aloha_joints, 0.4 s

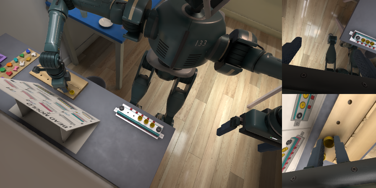R joints 83 91 -100 111 -96 74 80, 339 -455 41, 0 0 -100, -85 -52 0, 22. L joints 128 49 -98 98 118 -107 51, 416 242 359, 0 1 -100, 0 -100 -1, 110. Torso joints 364. Base. Camera 635 -37 773, -50 -6 -86, -34 93 13
[2.234, 0.857, -1.712, 1.706, 2.052, -1.871, 0.891, 1.00, 1.454, 1.590, -1.752, 1.944, -1.682, 1.295, 1.392, 0.20, 0.364, 0.000, 0.000, 0.000]

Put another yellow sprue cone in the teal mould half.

[2.233, 0.857, -1.712, 1.706, 2.052, -1.871, 0.890, 1.00, 1.494, 1.612, -1.688, 1.970, -1.647, 1.392, 1.387, 0.17, 0.364, 0.000, 0.000, 0.000]
